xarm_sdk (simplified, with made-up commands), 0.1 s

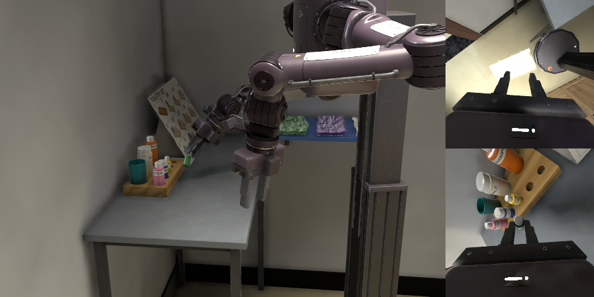R 433 -315 110, 66 5 -75, -64 -48 -60, 21. L 306 360 233, 11 -13 -98, -76 -65 0, 41. Base. Camera 440 1358 688, -7 -94 -32, -100 8 -2
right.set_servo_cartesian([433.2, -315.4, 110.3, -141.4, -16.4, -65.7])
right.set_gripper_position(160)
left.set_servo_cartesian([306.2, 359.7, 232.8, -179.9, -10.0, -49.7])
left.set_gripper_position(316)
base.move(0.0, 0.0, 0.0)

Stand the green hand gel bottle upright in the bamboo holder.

right.set_servo_cartesian([435.9, -328.5, 111.0, -144.1, -21.8, -60.8])
right.set_gripper_position(110)
